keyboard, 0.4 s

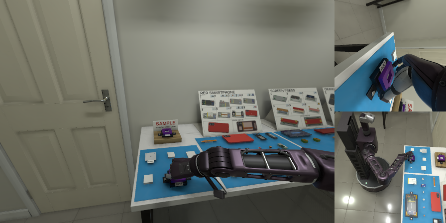R 36 384 343, -8 77 64, -99 0 -13, 45, tips 14 1 102, 13 79 103, 5 37 54, -8 35 48, -19 35 43. Base. Camera 407, 0 35 94, 100 0 0

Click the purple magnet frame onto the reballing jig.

> d1 r33 s10 z3 thumb -1 -1 0 middle 0 0 5 ring 0 0 4 little 0 0 5
